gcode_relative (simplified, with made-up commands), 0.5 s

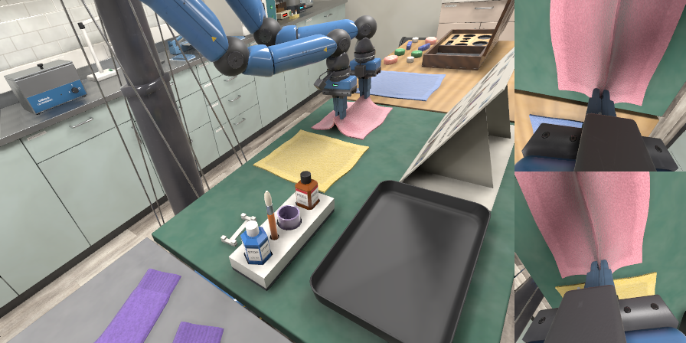R 512 85 58, 5 -1 -100, 91 -41 5, 4. L 586 252 57, 4 -2 -100, -91 41 -5, 4. Base. Camera 568 -875 507, -31 77 -56, 95 27 -15

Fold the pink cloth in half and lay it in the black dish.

T1 G91 G1 X1.2 Y-19.0 Z99.2 A-6.2 B-13.3 C4.1 S1.9
T2 G91 G1 X-9.7 Y-14.5 Z99.6 A-6.1 B-13.4 C4.3 S2.9
